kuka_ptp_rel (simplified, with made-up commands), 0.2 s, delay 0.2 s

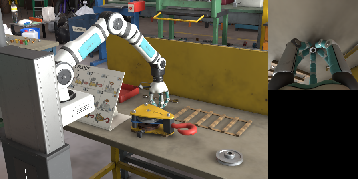R joints 10 56 80 0 44 8, 676 -106 14, 0 0 -100, 95 -31 0, 27, tips 0 -22 145, 21 -6 145, 13 18 145, -12 17 145, -20 -7 145. Torso joints 697. Base. Camera -907 -1144 833, 74 57 -35, 59 -80 -4

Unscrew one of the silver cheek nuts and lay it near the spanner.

PTP_REL {A1 0.22, A2 -2.94, A3 2.17, A4 -0.02, A5 0.84, A6 5.94}
GRIP(33.3)
SET_thumb({thumb_x 0.0, thumb_y -2.1, thumb_z 1.0})
SET_index({index_x 2.8, index_y -1.2, index_z 1.1})
SET_middle({middle_x 0.9, middle_y 1.0, middle_z 0.5})
SET_ring({ring_x -2.1, ring_y 3.3, ring_z 1.1})
SET_little({little_x -2.9, little_y -0.5, little_z 1.0})
